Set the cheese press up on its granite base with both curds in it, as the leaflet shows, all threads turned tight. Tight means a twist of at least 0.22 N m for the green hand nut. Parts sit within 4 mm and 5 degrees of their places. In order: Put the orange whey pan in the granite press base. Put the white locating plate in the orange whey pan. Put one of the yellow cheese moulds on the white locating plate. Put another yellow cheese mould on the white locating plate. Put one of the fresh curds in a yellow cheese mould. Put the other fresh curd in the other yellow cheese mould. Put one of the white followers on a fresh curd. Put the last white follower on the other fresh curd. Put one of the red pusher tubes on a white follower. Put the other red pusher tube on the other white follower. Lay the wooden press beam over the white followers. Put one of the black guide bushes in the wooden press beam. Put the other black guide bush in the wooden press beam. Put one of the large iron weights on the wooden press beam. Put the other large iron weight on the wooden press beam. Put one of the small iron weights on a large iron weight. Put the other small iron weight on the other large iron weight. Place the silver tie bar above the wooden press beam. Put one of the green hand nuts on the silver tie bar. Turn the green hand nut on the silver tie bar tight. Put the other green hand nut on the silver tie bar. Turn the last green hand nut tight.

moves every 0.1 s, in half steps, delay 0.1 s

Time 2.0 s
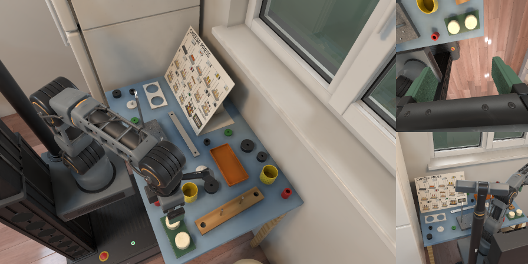C554 R483664309500600500542500409094e414623358

hold
R500498500
R500490500e500490500
R500478500e500478500
R500468500e500466500
R500460500e500460500
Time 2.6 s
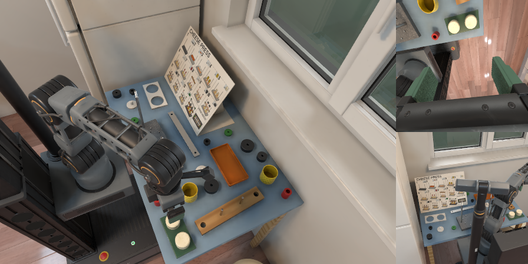C554 R483662309500600500542500409094e414621358

R500452500e500458500
R500448500e501458498
R500454500e501458498
R500458500e500458500
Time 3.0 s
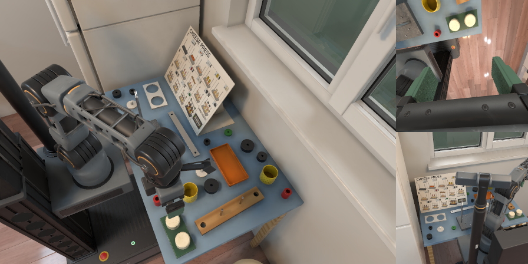C554 R483650309500600500542500409094e414610357

R500458500e500458500
R500458500e500458500
R500456500e500458500
R500460500e500458500
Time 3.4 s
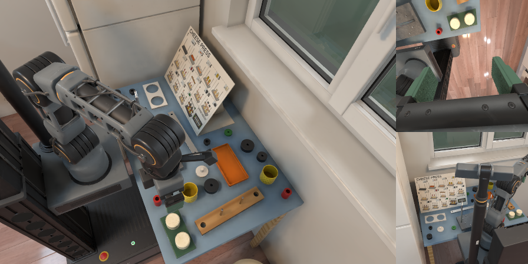C554 R483643309500600500542500409094e414603357

R500458500e500458500
R500460500e500458500
R500458500e500458500
R502458501e500458500
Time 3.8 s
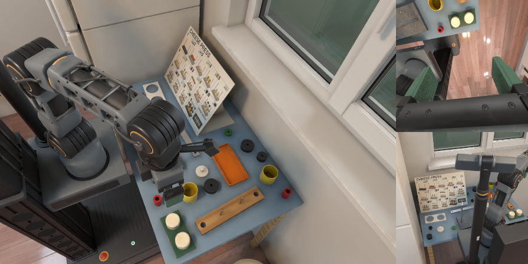C554 R483634309500600500542500409094e414594357

R502458501e500458500
R500458500e500458500
R500460500e500458500
R500458500e500458500
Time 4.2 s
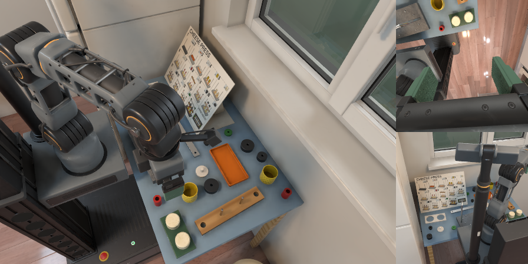C554 R484625309500600500542500409094e414585357

R500458500e500458500
R500458500e500458500
R500460500e500458500
R500464500e500458500
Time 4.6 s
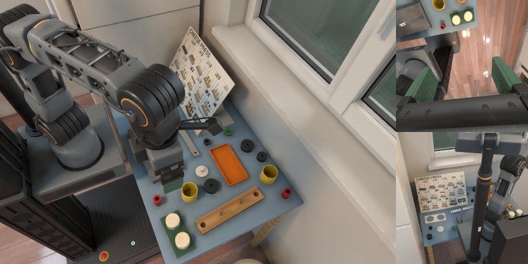C554 R483616309500600500542500409094e414576357

R500474500e499460502
R500484500e499474502
hold
hold
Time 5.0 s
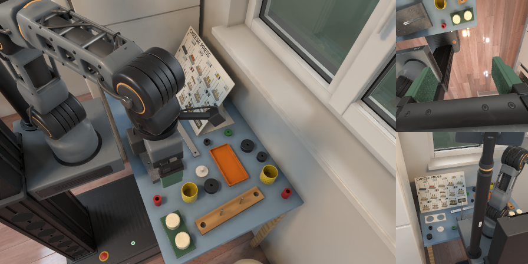C554 R483610309500600500542500409094e414568358

R508516509500504500500
R516536521500510500500
R526560531500518500500
R533576539500524500500
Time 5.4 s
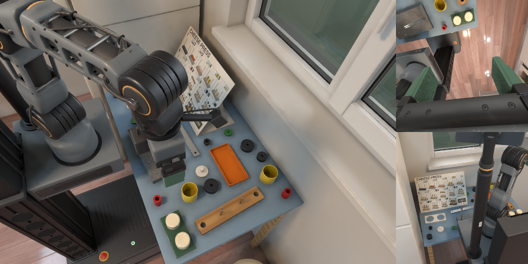C554 R485614311500600500539500408094e414568358

R537586544500528500500
R539588545500530500500
R540586543501532498500
R540586543501532498500
